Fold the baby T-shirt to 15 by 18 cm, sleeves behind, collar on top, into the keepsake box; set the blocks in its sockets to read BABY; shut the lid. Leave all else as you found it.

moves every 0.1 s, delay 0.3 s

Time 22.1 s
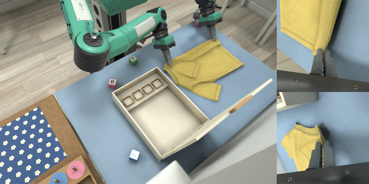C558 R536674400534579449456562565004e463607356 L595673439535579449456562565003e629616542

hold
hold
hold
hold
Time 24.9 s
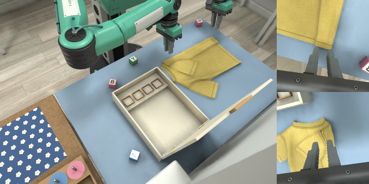C558 R534657403513598482445522581017e455600353 L593656443512598482445522581017e631607534

hold
hold
R498500500
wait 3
R506499493501498501514 L503499494501500501511
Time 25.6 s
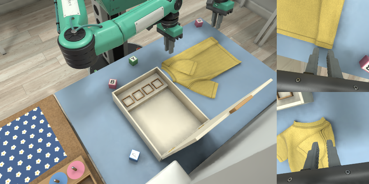C558 R534657403512598483445521581017e455600353 L593656443511598482445521581017e631606534

R515500485501495502500 L507499487502500501500
R523501478502492502500 L512500480503500501500
R528501474503490503500 L515502475503500502500
R531502471502490503500 L516503474503500502500
R531503471502490503500 L516504474503499502500e501499475
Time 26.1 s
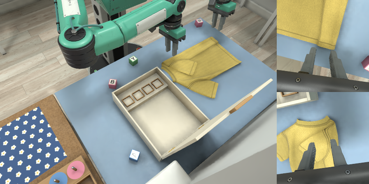C558 R537657400511598484442520579031e456601353 L595656440510598484445519581028e632607531

R529504473502489502500 L516504475503499502500
R528505473503489502500 L516505475503500501500
R527506474502490503500 L515507476503500502500
R527506475502489503500 L515508477503500502500
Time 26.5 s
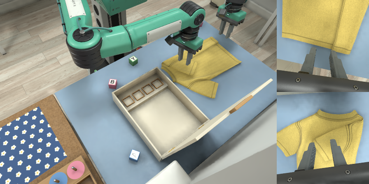C558 R551658388508599489430513570031e461602355 L602658428507599489444513582028e632607521

R526508475502489502500 L515509477503500502500
R525510475502489502500 L514510477503500501500
R524516476502489502500 L514515478503500501500
R523521478502490502500 L513519480502500501500
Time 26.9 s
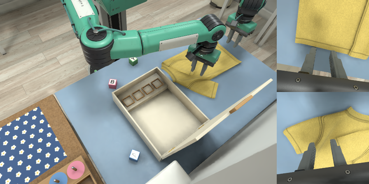C558 R564661376504600495419506558031e470604358 L609661417504600494444507582028e632608511

R518520483502492501500 L511518484502500501500
R513515489501494500500 L507514489501500501500
R505508495 L502506494
R500501499 Le499499495
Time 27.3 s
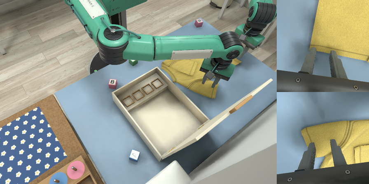C558 R574667366501600499411501546031e481608364 L615667409501600499444502583028e630612500

hold
R499499500500500500500
hold
R499499501
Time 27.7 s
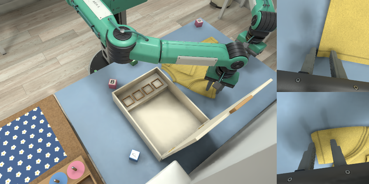C558 R579673362500600500408500539031e485610367 L618672404500600500444500583028e629613497

hold
hold
R498498500
R499497500
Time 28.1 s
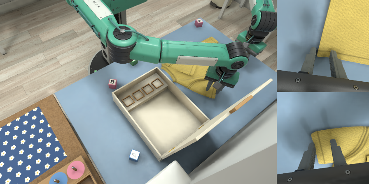C558 R579673362499600500408499539031e485610367 L618672404500600500444500583028e629613497

hold
hold
hold
R498504501 L499503501
R497508501 L499507501
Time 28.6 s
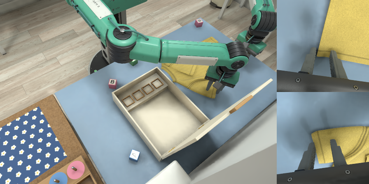C558 R579673362500600500408499539031e485610367 L618672404500600500444500583028e629613497

R497509501 L499509500
R498508501500500499500 L499508500
R498505501 L499504500
R498502500
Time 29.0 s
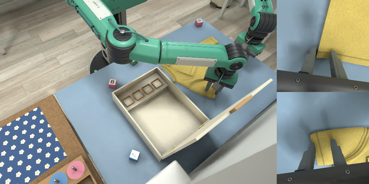C558 R578675362500600500408499539031e485611367 L618674404500600500444500583028e629613497

hold
hold
L499499501
R499500501 L499500501
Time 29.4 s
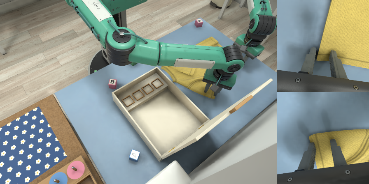C558 R578677362500600500408500539031e484612367 L618676404500600500444500583028e629615497

R499501501 L499502500
R499502500 L499502500
R499502500 L499502500
R498503500 L499502500
L499503500
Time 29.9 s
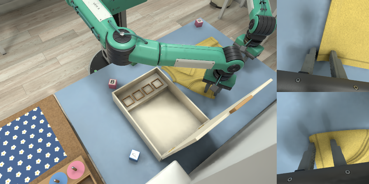C558 R578678362500600500408500539031e485613367 L619677404500600500444500583028e629615497

hold
hold
L499502500
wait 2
R499502500500500500493 L499502500500500500493
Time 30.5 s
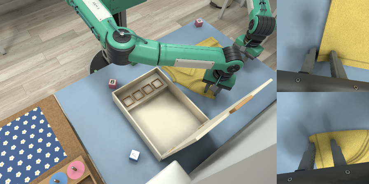C558 R578678362501600500408500539031e485613367 L619677404500600500444500583028e629615497

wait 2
R498502500500500500493 L499502500500500499493
hold
R498502500500500500493 L499502500500500500494
hold
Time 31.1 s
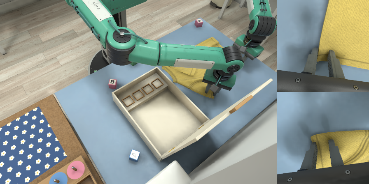C558 R578678362501600500408501539024e485613367 L618677404500600500444499583021e629615497

R499502500500500501496 L499502501500500500497
hold
R498503501500500500497 L499502501500500500497
hold
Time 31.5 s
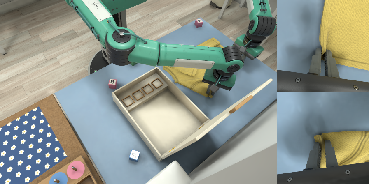C558 R578678362501600500408501539010e485613367 L618677404500600501444499583008e629615496

R498502500 L499503500
hold
L499502501
hold
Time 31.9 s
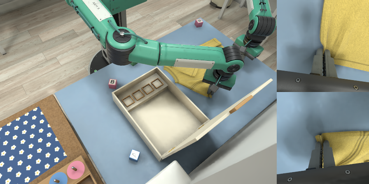C558 R578678362500600500408500539004e485613367 L618677404500600501444499583003e629615496

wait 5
R499503500 L499503501
hold
hold
hold
R498499501499502499500 L499501501499500499500
R498495501498504499500 L499499501498500498500
R497489502497506498500 L499497501496500497500
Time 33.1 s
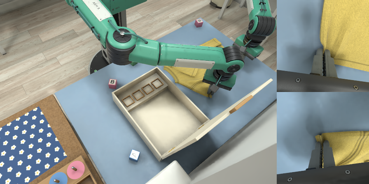C558 R578678362500600500408500539004e485613367 L618677404500600500444500583003e629615497

R497484504496508497500 L499494502495500497500
R496482505495509497500 L498492503495500497500
R495484506496509497500 L498492503495500497500
R495486507496509497500 L497493502496500497500
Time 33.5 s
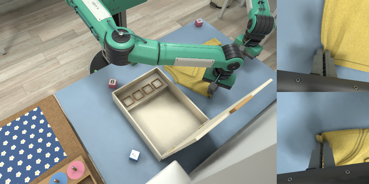C558 R578676362502600497410503544004e483611366 L618677404502600497444504583003e629615498

R494486508496508497500 L498494502496500497500
R493486509496508498500 L497494503496500497500
R492488510497508498500 L496494504496500497500
R492490511497508497500 L497495504496500497500
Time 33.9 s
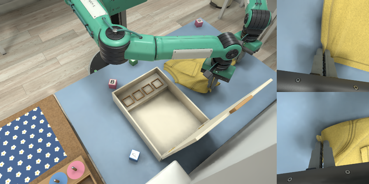C558 R577669365506599490417510555004e480607364 L618674405507599490444512582003e630614503

R492491511496508497500 L497495504496499497500
R491492511496508498500 L496496504496500497500
R491493512496508498500 L496497505496500497500
R491494513496508497500 L496497505496500497500
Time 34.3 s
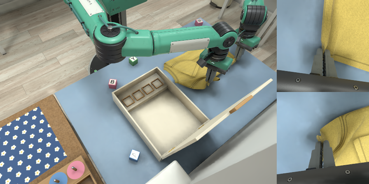C558 R574664369508598484425517564004e477604362 L617672407511598484445519581003e631614507

R490494514497508497500 L496496505496500497500
R490495513497507498500 L496497505496500497500
R490496513496507498500 L496498505496500497500
R490498513496508497500 L496498505496500497500
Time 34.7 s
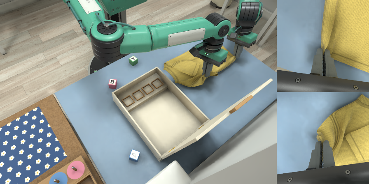C558 R570661374510597476434524572004e475601361 L616671409515596478446527580003e631614511

R490499513496508497500 L496498505496500497500
R490500513496507498500 L496499504496500498500
R491501513496507498500 L496499504496500498500
R491503513496508497500 L496500505496500497500
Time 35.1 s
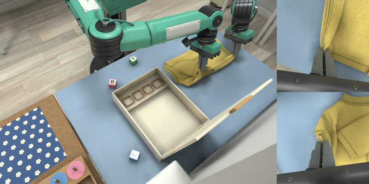C558 R566660380511595470444531577004e474599361 L614670411519594472447534578003e632614515

R490504513496508497500 L496500505496500497500
R490504513497507497500 L496500505496500497500
R491504513496507497500 L496500505496500497500
R492505512496508497500 L496501504496500497500
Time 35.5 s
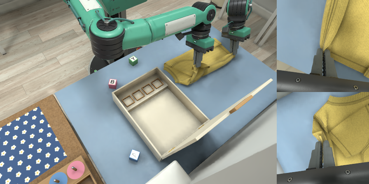C558 R563660385510593463453537580004e476599361 L613670412522592467448540576003e632614519

R492507512496508497500 L497502504496500497500
R492508511496508497500 L497502504496500497500
R492509510495508497500 L496502504496500496500
R493511509495508497500 L497503503495500496500
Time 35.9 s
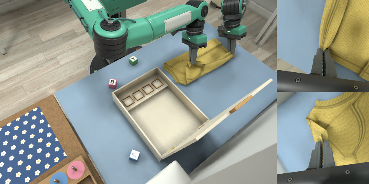C558 R559663392510589456466545583003e478600362 L612671415526588461450547573003e632615523

R494512508495508497500 L497503503495500497500
R495512507495508497500 L498504503495500497500
R495512506495508497500e512503508 L498503502495500497500
R496511504496507497500e510497507 L498503501496500497500e500500502
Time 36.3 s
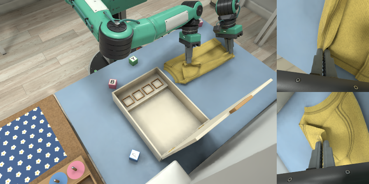C558 R556667396508586449478552583003e481603364 L611673416531584455453554570003e631617526

R497507503497505498500e508495505 L499502501
R498503501 L498500501499500499500
hold
L499498500
